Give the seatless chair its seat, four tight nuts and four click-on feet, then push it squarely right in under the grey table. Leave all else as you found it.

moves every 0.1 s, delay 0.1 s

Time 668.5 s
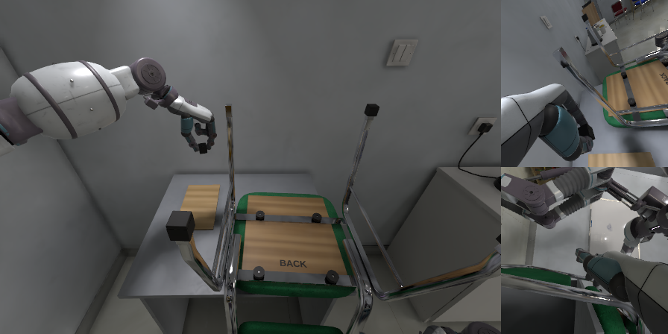C536 R579677303430537561429467438000t583618598i533601630m507605637e602650185 L458586402500600501408501462008t521462653i524423655m509444579e370545302 E500535

L509446514499513500500e530477521
L510448514499513500500e534478522
L512448512500513500500e536475522
L516451506500512501500e533475516
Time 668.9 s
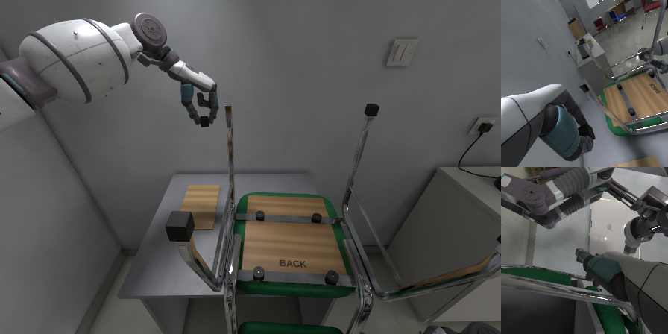C536 R579677303430537561429467438000t583618598i533601630m507605637e602649185 L461563407501600500402501480008t522462653i524423655m509444578e381535310 E500535

L521454499500511501500e531476514
L528455492500510500500e527476510
L531461488500509500500
L530466487500508501500
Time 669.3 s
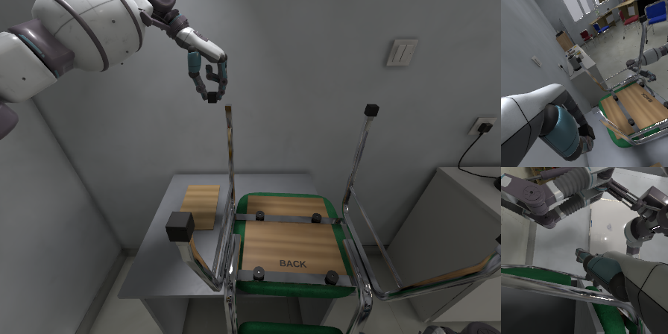C536 R579677303430537561429467438000t583618598i533601630m507605637e602650185 L469547407501600500400501494008t522462653i524423655m509444578e394526316 E500535

L526475488500507501500
L518486491500505500500
L510496495
L503501498
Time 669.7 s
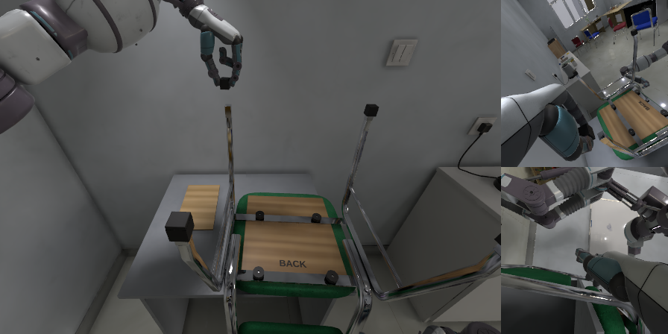C536 R579677303430537561429467438000t583618598i533601630m507605637e601650185 L480536402500600501400500504008t522462653i524423655m509444578e401520318 E500535

hold
hold
hold
hold
